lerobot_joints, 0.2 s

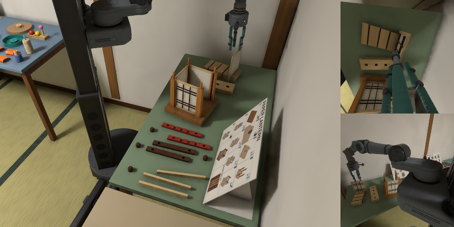R joints -3 1 78 37 -23 74 -120, 742 9 216, 4 -4 -100, 98 20 3, 43. Torso joints 914. Base. Camera 46 -1245 999, 18 70 -69, 97 -24 0
{"j1.pos": -2.6, "j2.pos": 1.1, "j3.pos": 77.8, "j4.pos": 37.3, "j5.pos": -23.4, "j6.pos": 74.2, "j7.pos": -119.8, "grip.pos": 34, "t1.pos": 913.6, "forward.pos": 0.0, "left.pos": 0.0, "turn_left.pos": 0.0}

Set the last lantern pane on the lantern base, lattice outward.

{"j1.pos": -2.6, "j2.pos": 1.1, "j3.pos": 79.1, "j4.pos": 36.6, "j5.pos": -23.1, "j6.pos": 73.3, "j7.pos": -119.5, "grip.pos": 34, "t1.pos": 913.5, "forward.pos": 0.1, "left.pos": 0.0, "turn_left.pos": 0.0}
